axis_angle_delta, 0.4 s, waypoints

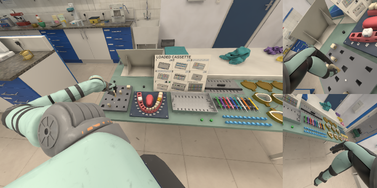R 438 -224 1041, 0 0 -100, 100 0 0, 81, tips 13 -10 103, 18 89 104, 3 90 105. L 211 590 907, 0 1 -100, -82 -58 0, 5, tips 13 -27 104, 13 -53 105, 6 -37 54. Base. Head 52 45. Camera 76 66 1429, 39 55 -74, 78 -62 -5

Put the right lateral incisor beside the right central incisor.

right position: 0.0 0.0 0.0; rotation: 0.93 0.37 0.00 0.1
left position: 5.3 -8.4 0.0; rotation: -0.04 0.01 -1.00 7.5; gripper: 0.0; thumb: 0.1 -1.4 -0.5; index: 0.2 1.3 -0.5; middle: 0.0 -0.1 -0.1
base: 0.0 0.0 0.0
head: -0.1 0.0
